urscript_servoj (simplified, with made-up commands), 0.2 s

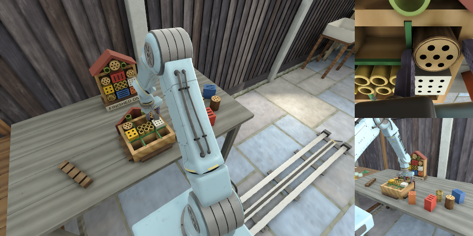R joints 10 41 7 104 -17 40 -22, 575 -42 86, 1 1 -100, 22 -98 -1, 52. Torso joints 529. Base. Camera 7 143 716, 57 -35 -74, -53 -85 0
servoj([0.1674, 0.7226, 0.1186, 1.8072, -0.3035, 0.7065, -0.3845])
rq_move(72)
set_torso([0.529])
set_base([0.000, 0.000, 0.0000])

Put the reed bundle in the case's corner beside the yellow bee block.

servoj([0.1686, 0.7108, 0.1202, 1.8069, -0.3054, 0.7198, -0.3896])
